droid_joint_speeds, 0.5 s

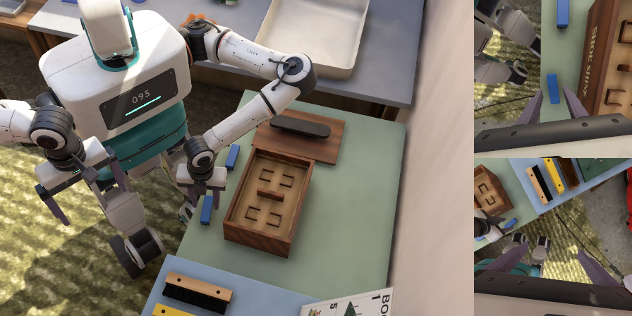R joints -10 135 43 123 -39 85 -128, 300 -221 337, 0 0 -100, 0 -100 0, 128. L joints 100 19 -114 121 -92 68 57, 311 48 56, -1 0 -100, 69 72 0, 52. Torso joints 301. Base. Camera 890 -256 1190, -47 34 -81, 60 80 -2

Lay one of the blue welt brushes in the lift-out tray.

[0.00, 0.00, 0.00, 0.00, 0.00, 0.00, 0.00, 0.00, -0.04, -0.01, -0.04, -0.02, -0.07, -0.03, 0.01, 0.59, 0.000, 0.000, 0.000, 0.000]
